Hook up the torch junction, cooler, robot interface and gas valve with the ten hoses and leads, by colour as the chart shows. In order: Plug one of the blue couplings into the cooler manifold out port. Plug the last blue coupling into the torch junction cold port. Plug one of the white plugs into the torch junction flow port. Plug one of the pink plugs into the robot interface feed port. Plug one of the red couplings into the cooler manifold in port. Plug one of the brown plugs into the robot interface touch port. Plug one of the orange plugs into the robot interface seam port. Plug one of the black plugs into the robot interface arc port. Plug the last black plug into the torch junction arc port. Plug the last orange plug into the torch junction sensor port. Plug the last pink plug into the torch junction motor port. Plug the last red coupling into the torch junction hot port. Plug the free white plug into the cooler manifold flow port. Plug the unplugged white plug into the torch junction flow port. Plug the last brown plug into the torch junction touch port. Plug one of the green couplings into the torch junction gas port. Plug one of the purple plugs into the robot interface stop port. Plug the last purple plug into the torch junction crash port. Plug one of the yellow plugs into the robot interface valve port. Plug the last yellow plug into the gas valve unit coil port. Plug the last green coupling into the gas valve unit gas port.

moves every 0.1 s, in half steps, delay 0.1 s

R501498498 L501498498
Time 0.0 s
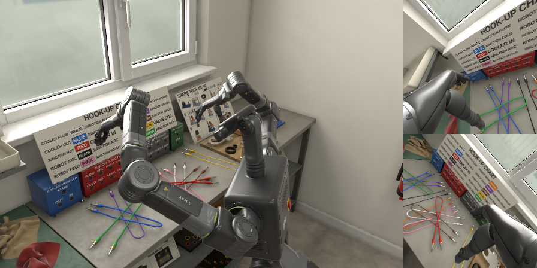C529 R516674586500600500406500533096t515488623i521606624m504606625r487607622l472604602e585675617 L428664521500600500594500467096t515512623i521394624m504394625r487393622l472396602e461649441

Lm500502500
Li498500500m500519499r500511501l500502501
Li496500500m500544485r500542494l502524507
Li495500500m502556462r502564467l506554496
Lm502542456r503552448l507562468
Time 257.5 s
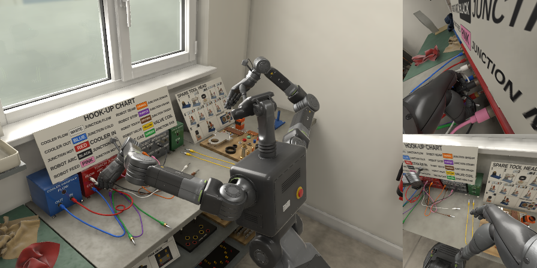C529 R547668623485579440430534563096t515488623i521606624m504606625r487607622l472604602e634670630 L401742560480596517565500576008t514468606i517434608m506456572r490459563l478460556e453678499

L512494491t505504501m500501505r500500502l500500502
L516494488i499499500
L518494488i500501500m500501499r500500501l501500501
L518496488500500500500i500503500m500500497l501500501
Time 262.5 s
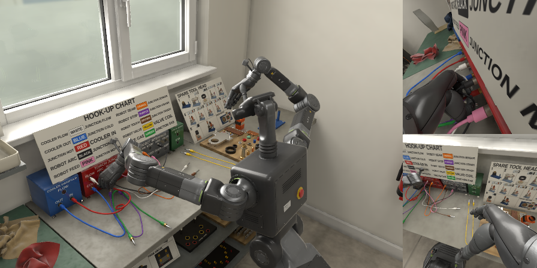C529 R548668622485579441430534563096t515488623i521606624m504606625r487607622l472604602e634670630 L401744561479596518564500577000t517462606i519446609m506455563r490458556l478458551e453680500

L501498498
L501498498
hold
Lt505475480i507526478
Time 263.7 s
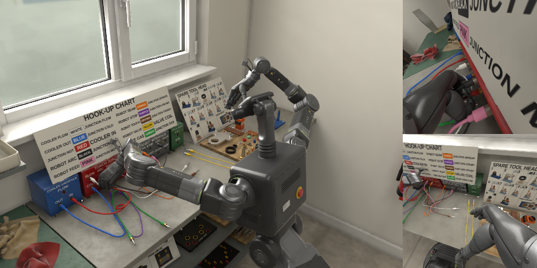C529 R547668622485579440430534563096t515488623i521606624m504606625r487607622l472604602e634670630 L401744561479596518564500577000t517462606i519446609m506455563r490458556l478458551e453679499

hold
hold
hold
hold
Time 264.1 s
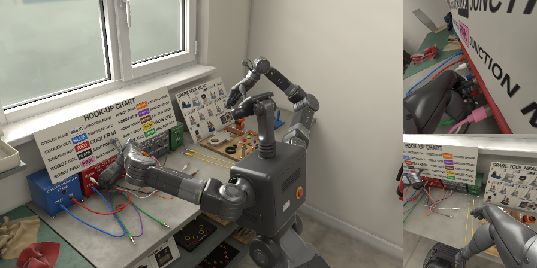C529 R547668622485579440430534563096t515488623i521606624m504606625r487607622l472604602e634670630 L401744561479596518564500577000t517462606i519446609m506455563r490458556l478458551e453679499

L501498498500500500500t504475481i506525479
Lt503484490i504516487m500500502r500501502l500501501
L502498500t501498497i501500496m500501504r500501504l501502505
Lt500507500i499491499m500501510r500501506l501503506
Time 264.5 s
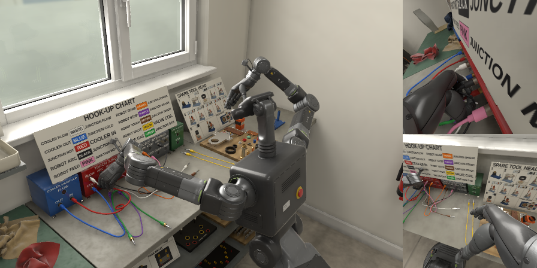C529 R547668622485579440430534563096t515488623i521606624m504606625r487607622l472604602e634670630 L401744561479596518564500577000t517462606i519446609m506455564r490458557l478459552e453679499

Lt500509500i499490499r500501505l501502507
L500496498t499510502i498490501m500500508r500500502
L502490493t500507501i499493500m500499505r500500502l500500502
L509482487t500505501m500499504r500500502
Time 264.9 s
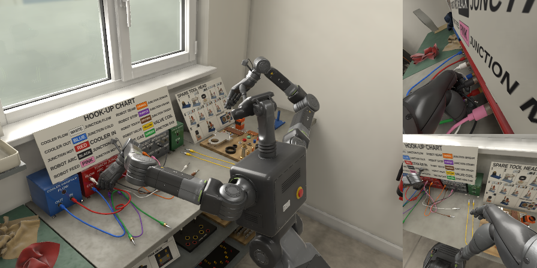C529 R547668622485579440430534563096t515488623i521606624m504606625r487607622l472604602e634670630 L401744561479596518564500577008t517470606i518436607m506457574r490459563l479461559e453679499

L518470481500502500500l500500501
L526458473500508500500i500498501m500500499r500500502
L531448468498522500500t500500501i500499501
L533442465498538499500t500498500r500501501
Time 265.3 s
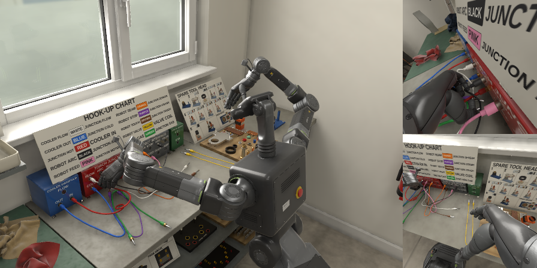C529 R547668623485579440430534563096t515488623i521606624m504606625r487607622l472604602e634670630 L405739558480596519567500574013t518473607i518434608m506456576r490459565l479461560e452676495

L533440465495550497500t500497499
L535442467495558495500t500497499i500502500e498462408
L540448470495562497500i500503500e505466408
L545456473495564497500
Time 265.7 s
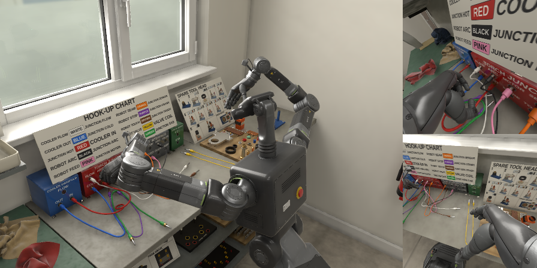C529 R547668622485579440430534563096t515488623i521606624m504606625r487607622l472604602e634670630 L412727552488597522588500548010t518471606i518434608m506456575r490460566l479461560e451668479

L555474481493564498500
L563490489493562498500
L571504495494562499500
L573508497496562499500
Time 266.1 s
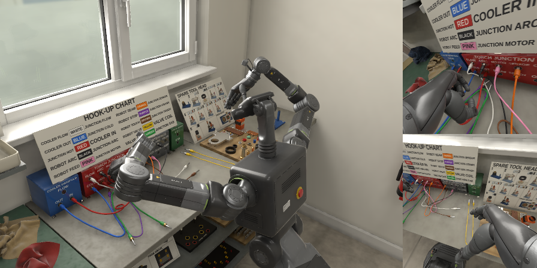C529 R547668622485579440430534563096t515488623i521606624m504606625r487607622l472604602e634670630 L424723549498598520600501507009t518470606i518436608m506456575r490460566l479461560e452666463

L576510498496562499500
L573510497494562499500
L573510497494562501500
L569508498496558501500e507504468
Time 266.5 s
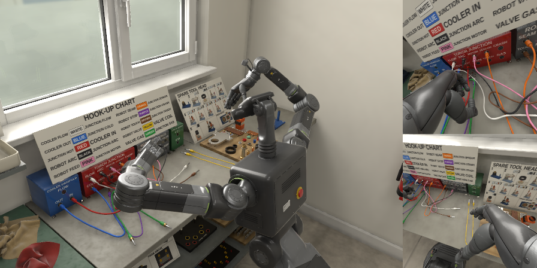C529 R547668622485579440430534563096t515488623i521606624m504606625r487607622l472604602e634670630 L438725549505599515594500465009t518470606i518436608m506456575r490460566l479461560e453668454

L557506499498546500500
L539502499498532500500
L522502497498518500500
L510500498500508500500
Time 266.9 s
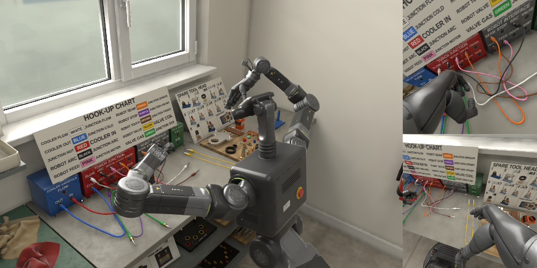C529 R547668622485579440430534563096t515488623i521606624m504606625r487607622l472604602e634670630 L448727549508599511580500440009t518470606i518436608m506456575r490460566l479461560e454669450

hold
hold
hold
L500498498500490500500t499506500i499494500
L499500496500480498500t499512501i499488500
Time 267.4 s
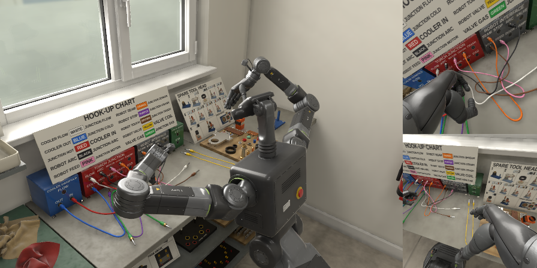C529 R547668622485579440430534563096t515488623i521606624m504606625r487607622l472604602e634670630 L449727548508599511579500438009t518470606i518436608m506456575r490460566l479461560e454669449

L499500496500464498500t498516505i498484504
L499502496498450499500t497517511i498482512
L499502496498442499500t498515515i499482516
L499502496500440498500t502514513
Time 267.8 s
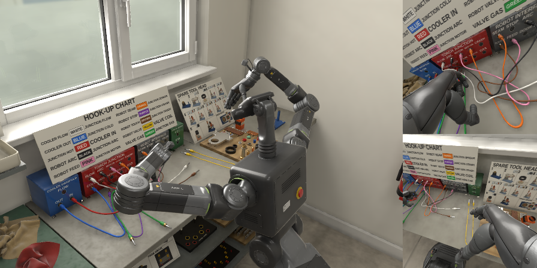C529 R547668622485579440430534563096t515488623i521606624m504606625r487607622l472604602e634670630 L449727548507599512590499457033t516486612i515419614m506456575r490460566l479461560e453668454

L499500494500440498500t501508507e499476554
L499500494500440498500t501504502i500499501
L499500494500438498500
L499504494499438496500t500501500
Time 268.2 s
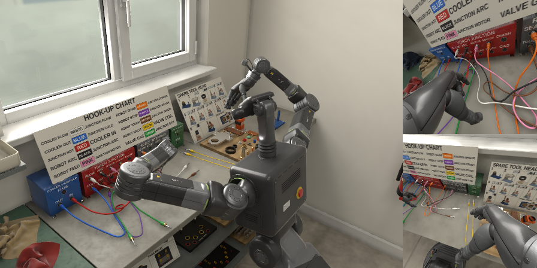C529 R547668622485579440430534563096t515488623i521606624m504606625r487607622l472604602e634670630 L448728547503599514600497496052t516499624i515407625m506456575r490460566l479461560e452664464

L499502496501438496500t499501500
L499502496501438498500
L499502496501440498500e504496552
L499502496501440498500
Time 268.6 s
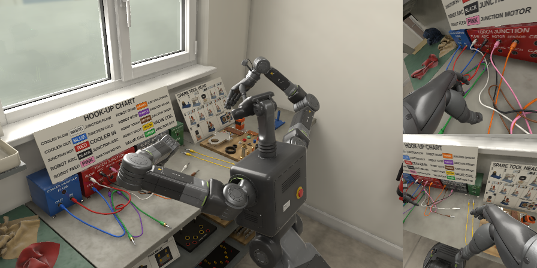C529 R547668623485579440430534563096t515488623i521606624m504606625r487607622l472604602e634670630 L448729547500599515593495537053t515500624i515406625m506456575r490460566l479461560e452663475

L499502494501440498500
L499502494501440498500e510488543
L497504495501438498500e514480540
L497502497501438498500
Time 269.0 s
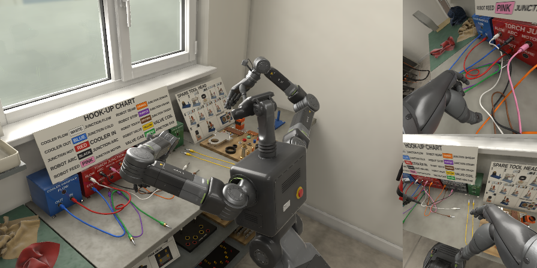C529 R547668622485579440430534563096t515488623i521606624m504606625r487607622l472604602e634670630 L447730546495599515570493571053t515500624i515406625m506456575r490460566l479461560e453662483

L497502497501438498500
L497502497504440499500
L497502497504440499500e508496523
L499502496504440499500e512486524
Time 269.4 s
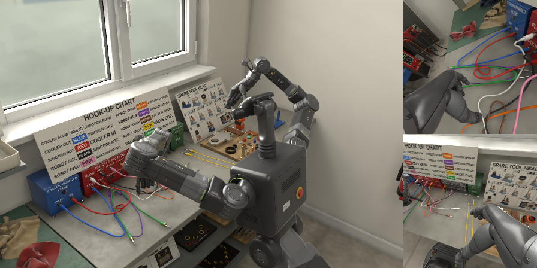C529 R547668623485579440430534563096t515488623i521606624m504606625r487607622l472604602e634670630 L446730546490599513535491593053t515500624i515406625m506456575r490460566l479461560e455662489

L497500497502440500500
L497500497502440500500
L497504495504440499500
L497504495504440501500
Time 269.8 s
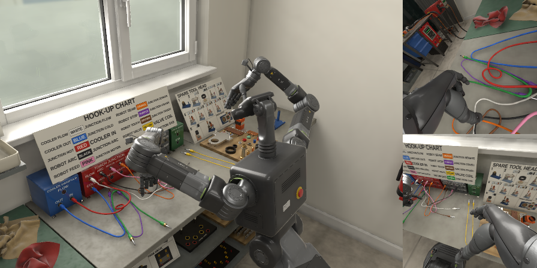C529 R547668623485579440430534563096t515488623i521606624m504606625r487607622l472604602e634670630 L446731546485598510495489599053t515500624i515406625m506456575r490460566l479461560e456661493

L495502495504440501500
L497502497502440501500
L497502497502440501500
L497502497502440501500e497506497
